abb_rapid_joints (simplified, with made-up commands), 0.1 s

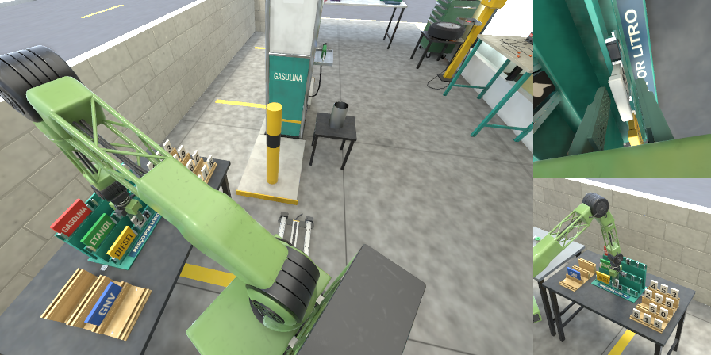R joints -11 58 110 2 12 -110, 799 151 74, 0 1 -100, -87 -49 -1, 34. Torso joints 815. Base. Camera -8 136 966, 44 -50 -75, -75 -66 0
MoveAbsJ [-11.4,57.9,109.7,1.9,12.3,-109.7], v10, fine, tool0;
g_MoveTo 34.1;
Set_torso [815.4];
Set_base [0.0,0.0,0.0];

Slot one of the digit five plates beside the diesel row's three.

MoveAbsJ [-11.4,57.3,109.9,1.9,12.6,-109.7], v30, fine, tool0;
